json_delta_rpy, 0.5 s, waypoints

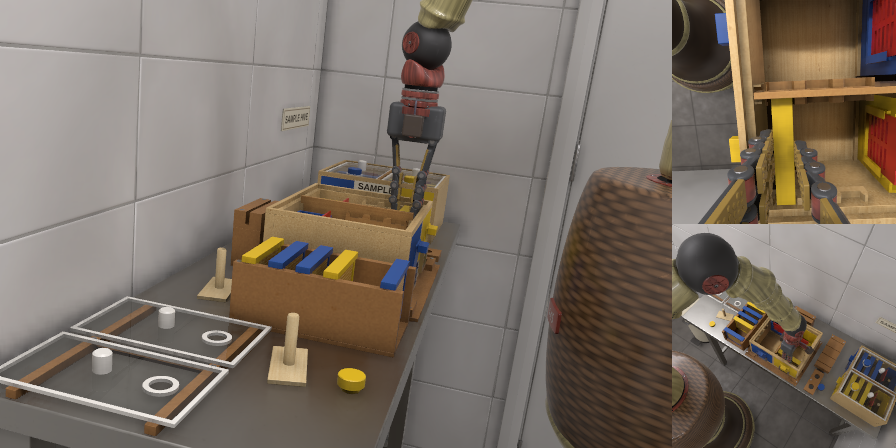R 413 -331 121, 0 0 -100, 99 -11 0, 19. Base. Camera 384 802 349, 13 -96 -24, -98 -15 11

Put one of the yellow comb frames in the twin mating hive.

{"arm": {"position": {"x": 0.3, "y": -0.4, "z": 9.0}, "rotation": {"roll": 0.4, "pitch": -0.2, "yaw": 0.1}, "grip": 0.26}, "base": {"forward": 0.0, "left": -0.1, "turn_left": 0.0}}
